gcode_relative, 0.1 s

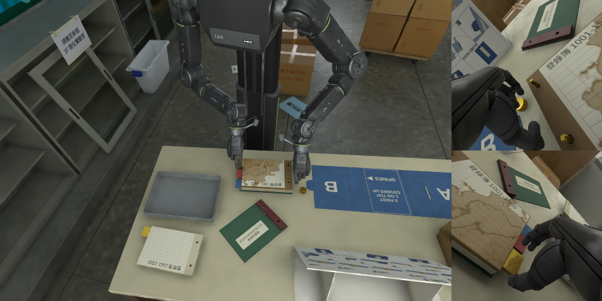R 333 98 837, 0 -1 -100, 94 34 0, 46, tips 13 10 105, 20 69 105, 5 69 105, -8 34 56, -18 33 50. L 314 333 820, 0 0 -100, -94 -34 0, 29, tips 13 -11 91, 13 -68 91, 5 -36 62, -8 -33 56, -18 -33 50. Base. Camera 946 424 1720, -55 -35 -76, -45 89 -8

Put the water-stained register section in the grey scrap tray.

T1 G91 G1 X0.0 Y0.2 Z-5.1 A0.0 B0.0 C0.0 S46.5
T2 G91 G1 X-0.8 Y-0.1 Z-4.0 A0.0 B0.0 C0.0 S29.4
